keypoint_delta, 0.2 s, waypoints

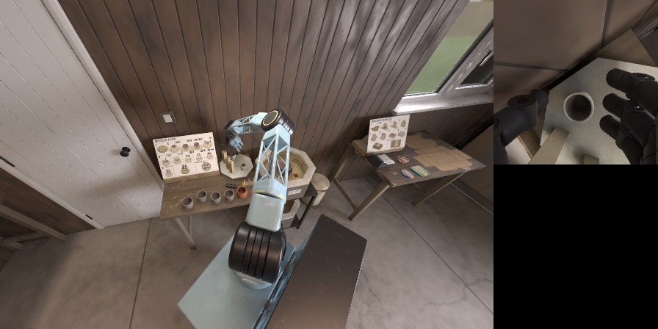R -109 893 1052, -1 93 36, 90 17 -41, 62, tips 0 -43 176, 30 41 178, 0 41 178, -30 41 178. Base. Head -52 46. Camera 1031, 0 72 69, 100 0 0

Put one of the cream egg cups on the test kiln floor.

R489520490506501498498499502t500500500i500501500m500501500r500501500 B500500500 E503500
